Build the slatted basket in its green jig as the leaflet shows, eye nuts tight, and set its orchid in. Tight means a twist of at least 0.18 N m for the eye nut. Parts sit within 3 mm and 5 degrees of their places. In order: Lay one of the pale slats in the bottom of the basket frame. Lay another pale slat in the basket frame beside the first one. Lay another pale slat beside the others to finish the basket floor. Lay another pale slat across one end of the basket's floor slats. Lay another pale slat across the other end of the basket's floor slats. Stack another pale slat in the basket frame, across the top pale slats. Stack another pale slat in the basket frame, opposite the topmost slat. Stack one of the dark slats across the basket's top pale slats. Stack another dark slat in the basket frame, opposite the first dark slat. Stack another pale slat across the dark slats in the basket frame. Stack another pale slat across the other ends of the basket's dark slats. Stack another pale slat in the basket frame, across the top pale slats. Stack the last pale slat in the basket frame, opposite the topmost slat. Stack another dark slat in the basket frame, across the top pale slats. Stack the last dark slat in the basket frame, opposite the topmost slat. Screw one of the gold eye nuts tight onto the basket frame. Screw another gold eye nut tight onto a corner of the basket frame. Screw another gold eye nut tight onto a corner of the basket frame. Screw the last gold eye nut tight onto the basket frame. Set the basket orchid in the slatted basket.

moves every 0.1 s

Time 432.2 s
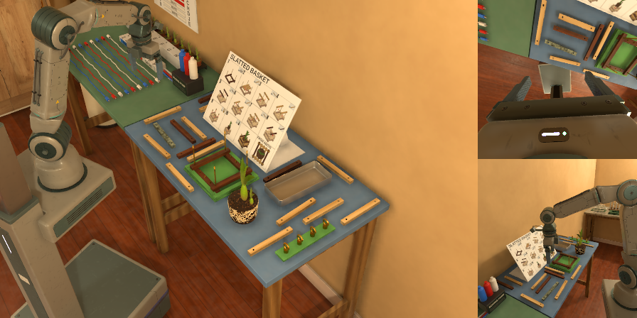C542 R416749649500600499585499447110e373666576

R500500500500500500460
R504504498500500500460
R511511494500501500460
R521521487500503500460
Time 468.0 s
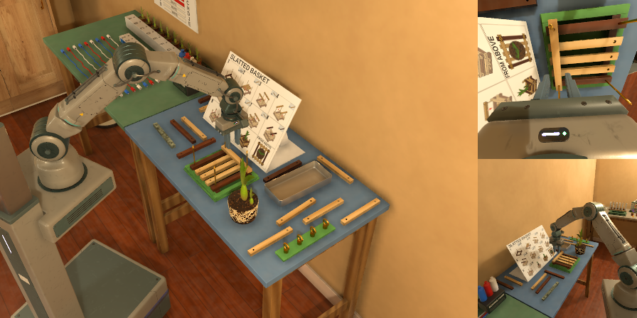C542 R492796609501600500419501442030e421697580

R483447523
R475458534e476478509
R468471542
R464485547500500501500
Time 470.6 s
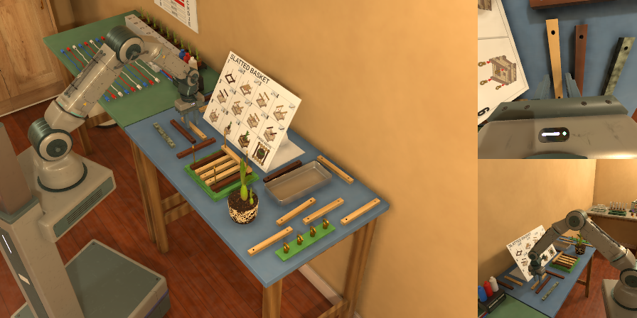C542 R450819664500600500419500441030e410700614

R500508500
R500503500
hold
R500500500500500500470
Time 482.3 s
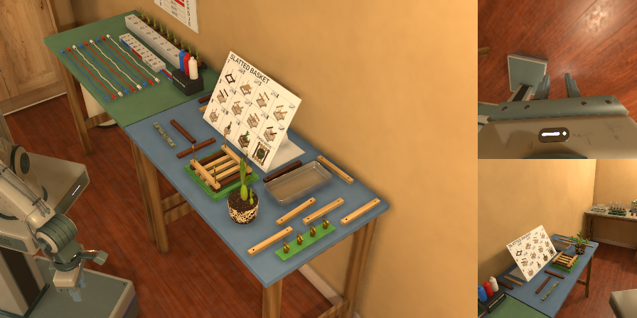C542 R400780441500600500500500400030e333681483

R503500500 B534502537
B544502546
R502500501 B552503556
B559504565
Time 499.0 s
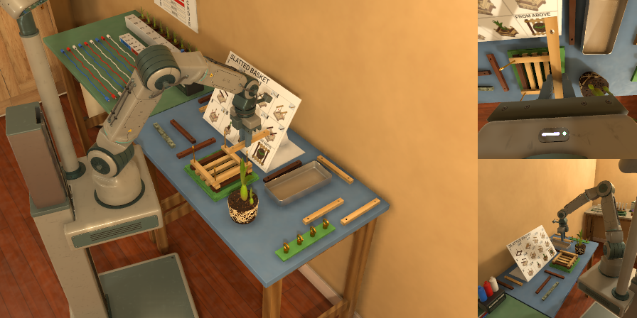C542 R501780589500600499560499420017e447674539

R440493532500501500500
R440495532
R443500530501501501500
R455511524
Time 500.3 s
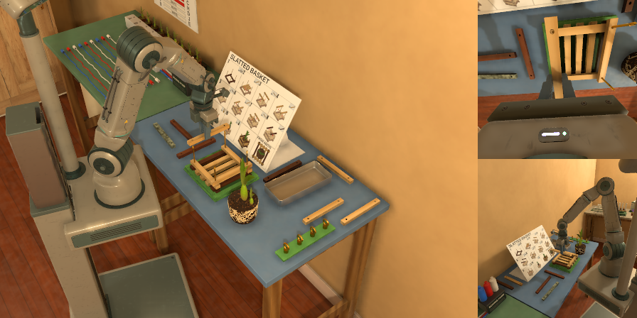C542 R469787606500600500559500419017e436668550

R501510500
R501515500
R500518500500501500500
R499526500e524511506
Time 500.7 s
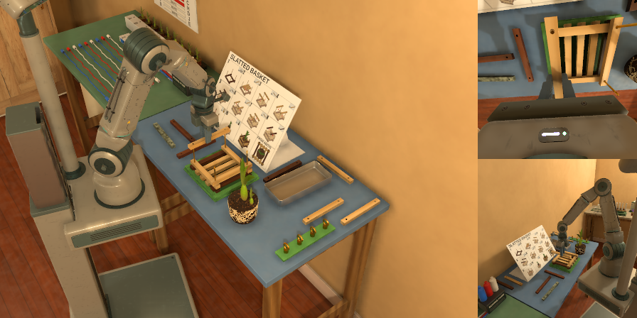C542 R469792606500600500558500419017e441671552

R500533500e529515510
R500534500e527516513
R500529500
R499521500
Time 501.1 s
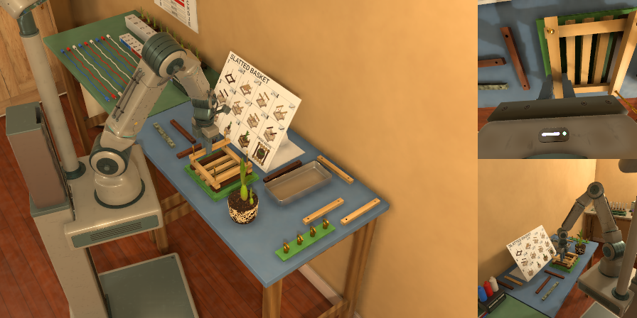C542 R469804606500600500558500418017e451676556

R500514499
R500507499499500500500
hold
hold
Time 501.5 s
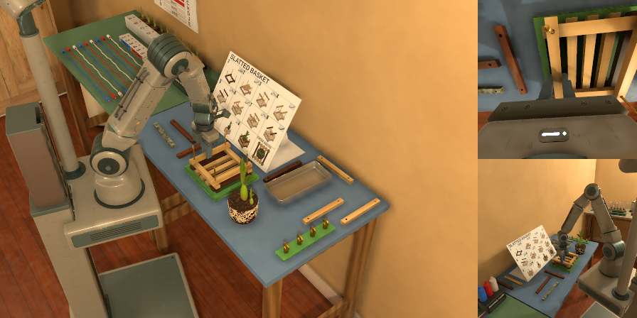C542 R469809606500600499558499419017e453678559

R500500500500500500513
hold
hold
hold
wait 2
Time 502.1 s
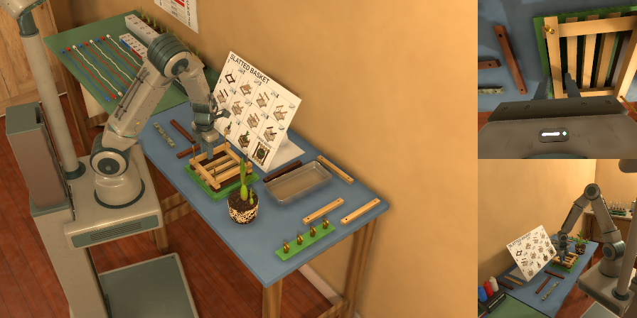C542 R469809606500600499558499419030e453678559

R500489500
R499479502
R493474511
R484478524501499500500
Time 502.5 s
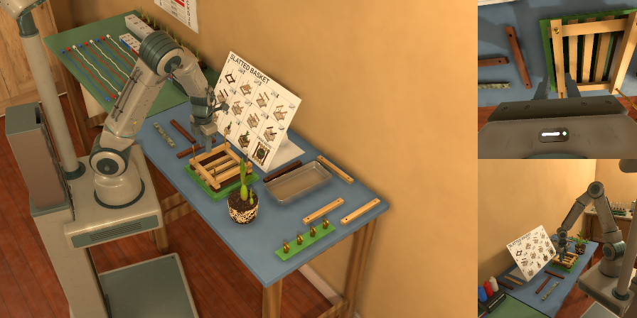C542 R468802607501600499558499418030e449675557

R475485539
R470494546500499501500e500504525
R472505542500499501500e508509528
R479514531
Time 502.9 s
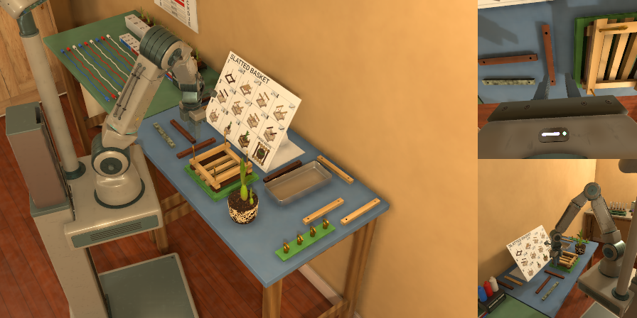C542 R456800625500600500559500419030e447676566

R489517516
R496515506
R500508501
hold
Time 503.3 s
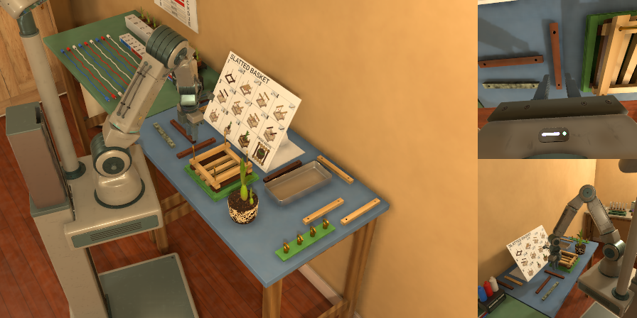C542 R454805628500600500559500419030e450679572

R500500500
hold
hold
R500507499
R500516499
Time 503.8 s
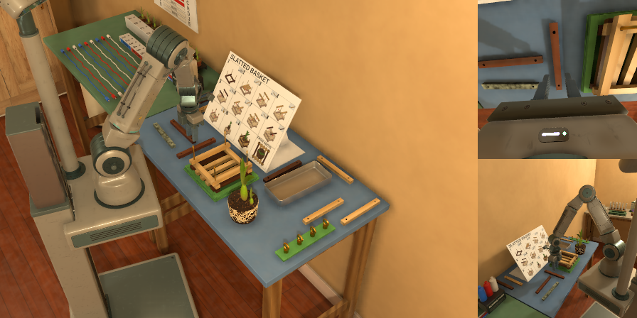C542 R454807628500600500559500419030e451679572

R500526500500500499500
R499530500
R499527500
R500521500
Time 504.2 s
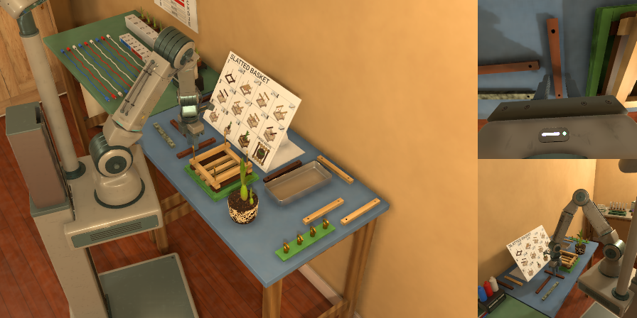C542 R454818628501600500559500419030e454684580

R500514500
R500510500
hold
hold
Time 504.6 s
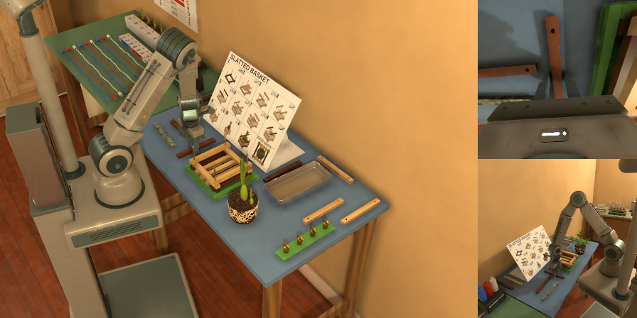C542 R454821628501600500559500419030e455687584

hold
R500500499500500500470
hold
hold
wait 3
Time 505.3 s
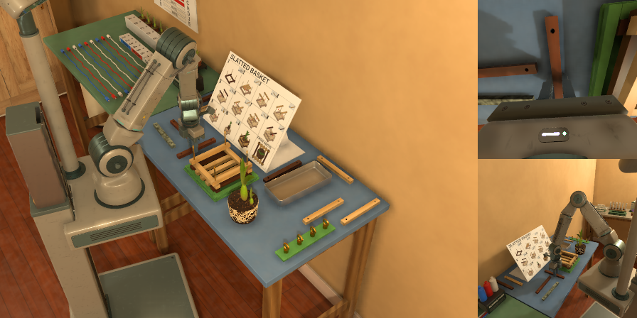C542 R454821628501600500559500419017e455687584

R500489500e500496490
R501477500500499500500
R505463497500494500500
R510455493500486500500
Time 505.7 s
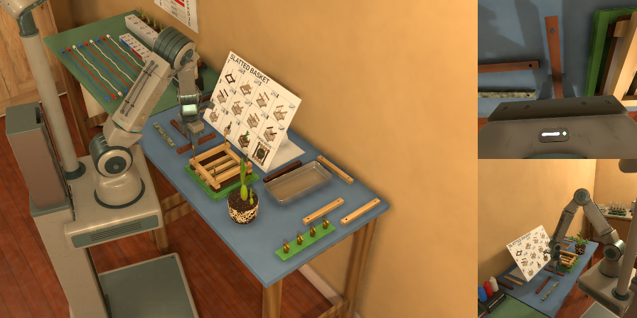C542 R454815628501600500560500420017e453683577

R518453489500475500500
R525456485500466501500
R530461482500461501500e503495451
R532464480500460500500e505499453
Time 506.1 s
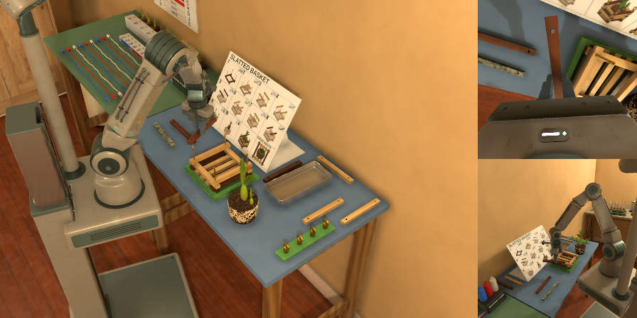C542 R462797623500600500585500448017e452677558

R534466478500460500500e505502456
R537469478500460500500e507505459
R540474476500460500500e511510461
R541478474500460500500
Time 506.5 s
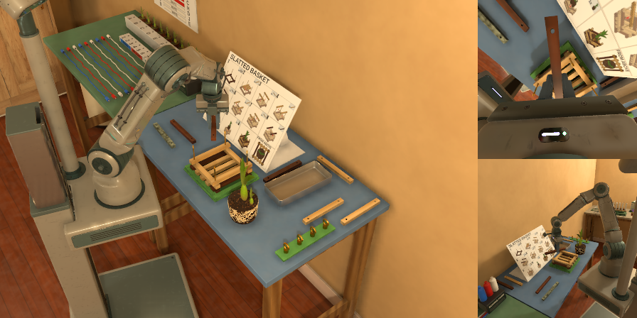C542 R478782613500600500600500508017e455679541

R542485473500461500500
R542494474500463500500
R536509479500474500500
R525519485500485499500
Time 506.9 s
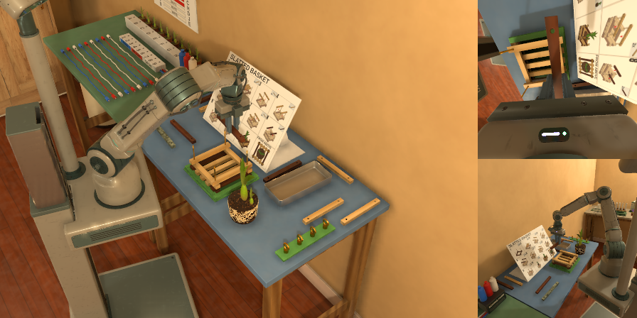C542 R495780603499600500584501554017e462687529

R512521493500494499500
R504516498
R500509500
R500503500
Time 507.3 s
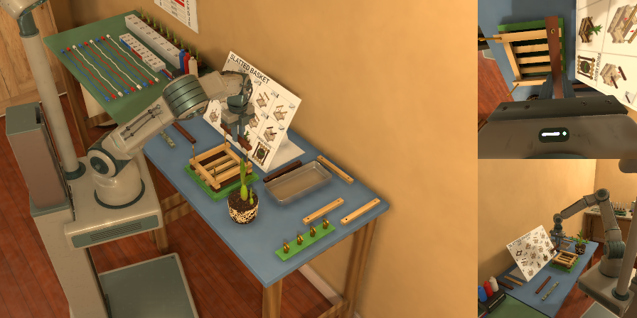C542 R498786601500600500581500558017e466691528

hold
hold
hold
R500505500e504504499
R499509500e505505500
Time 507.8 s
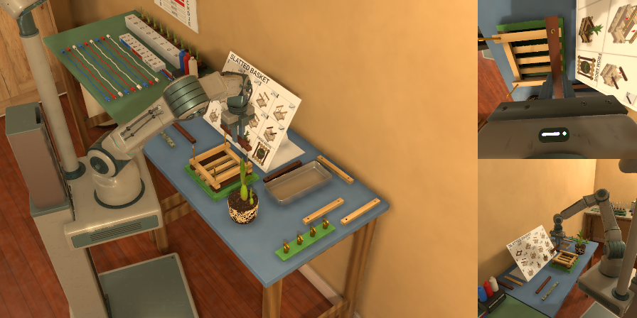C542 R498788601500600500581500558017e466691528

R499513500500499500500e506505501
R500515499e506505502
R500522499e509509503
R500528500e512512505
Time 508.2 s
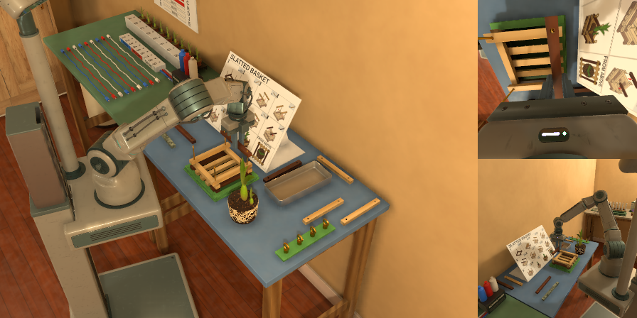C542 R498795601500600500581500559017e469694529

R500528500e512512505
R500524500e511511505
R500519500e508509504
R500513500e506506503
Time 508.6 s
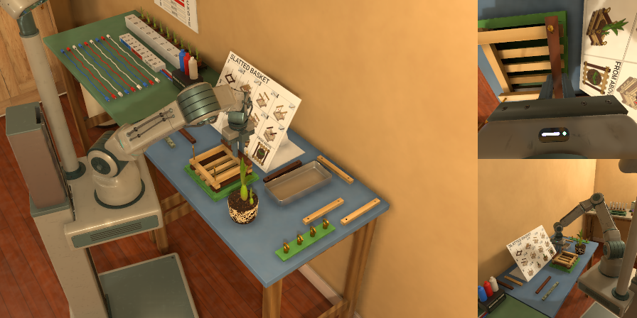C542 R498804601500600500581500559017e474698531

R500506500e503503502
R499502500e501501501
Re500501500
hold
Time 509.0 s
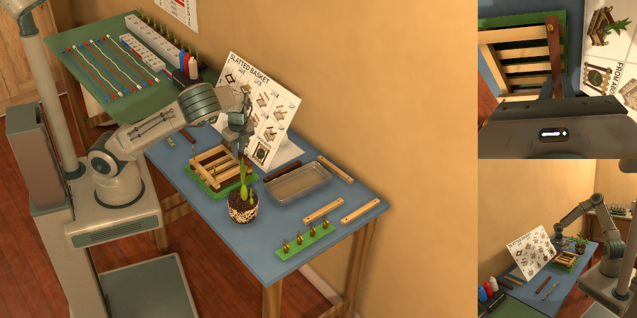C542 R498805601500600500581500559017e474699531

R500500500
hold
hold
hold
R500500500500500500513
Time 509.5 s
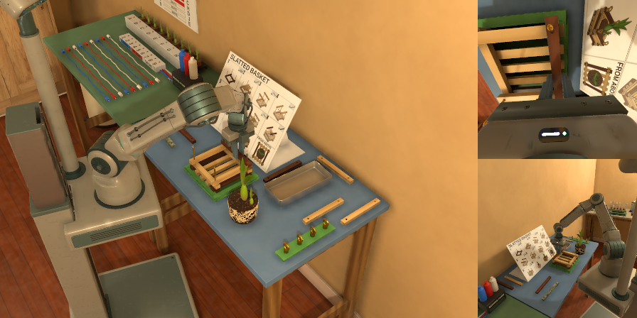C542 R498805601500600500581500559017e474699531

hold
hold
hold
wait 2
R500489500
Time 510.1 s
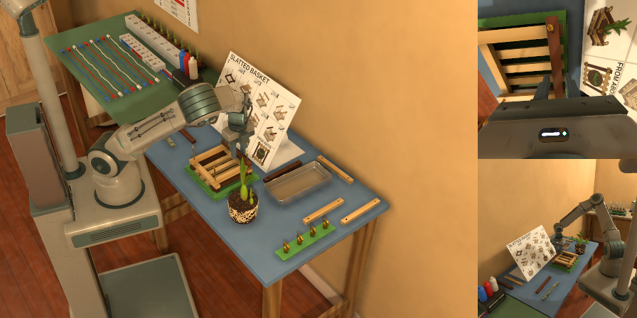C542 R498805601500600500581500559030e474699531

R498477501
R492461508
R483453516
R472456528e481477513
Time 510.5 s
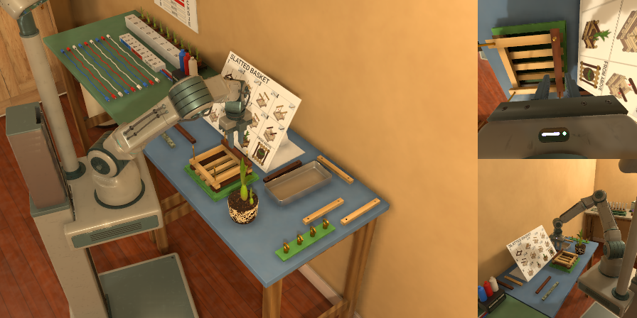C542 R495792604500600500581500559030e468692531

R461467537e486482522
R455482544e492487531
R453492547e496491537
R452501547500500500500e499496542
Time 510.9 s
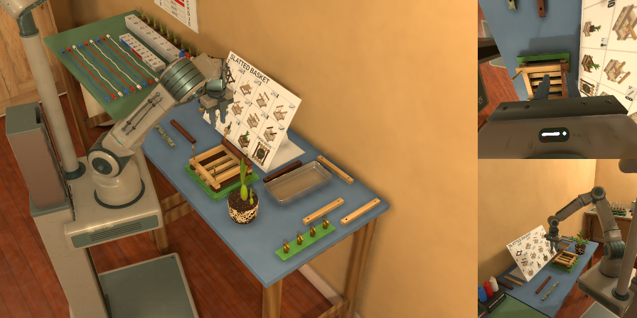C542 R477782620500600500581500559030e463685543

R453507547e501500545
R453514546500500500500e503505548
R454520545e503509551
R456526542e503513553
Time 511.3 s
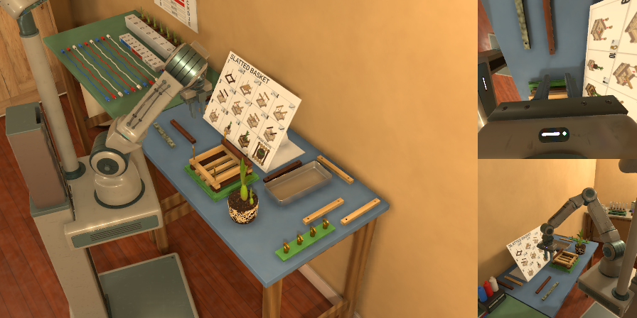C542 R458788639501600499581500559030e464687562

R460530539e502517552
R469533530e502518546
R478533521e502518536
R488526511e503514523
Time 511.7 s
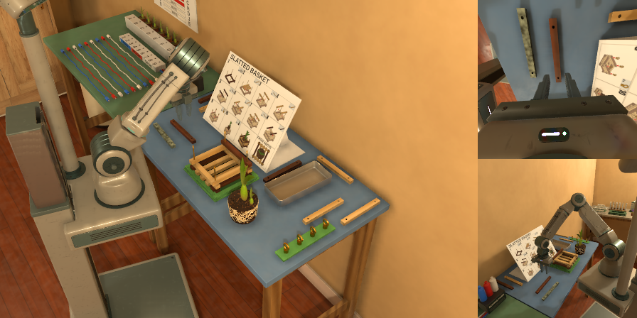C542 R446799651501600499581500559030e465694581

R495518504
R500509500
hold
hold
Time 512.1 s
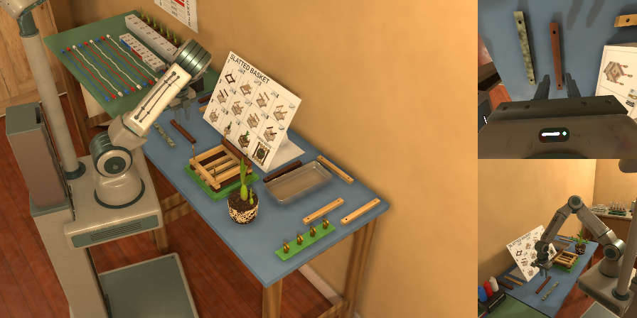C542 R444805653501600500581500559030e465696584

hold
hold
R501511500
R501524500
R501532500
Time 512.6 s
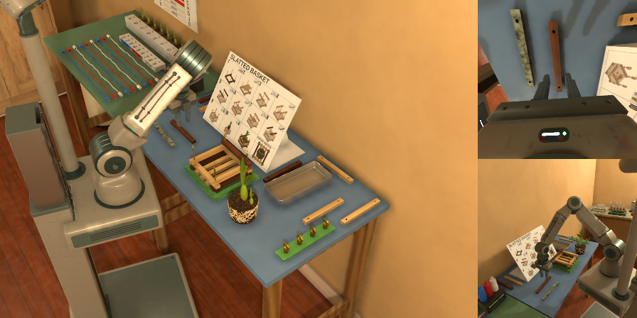C542 R444810653500600500581500559030e466698586

R501531500
R500524500
R500517500
R500508500
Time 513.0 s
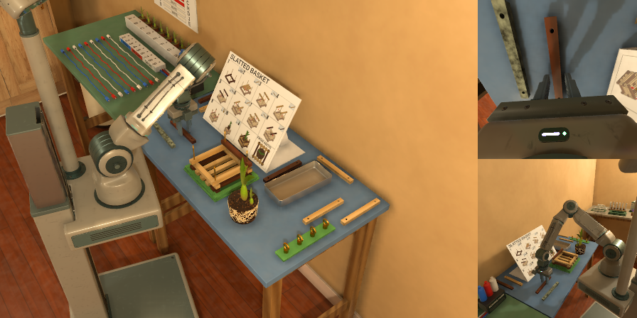C542 R444820653500600500581500559030e468704591

hold
hold
R500500500500499500470
hold
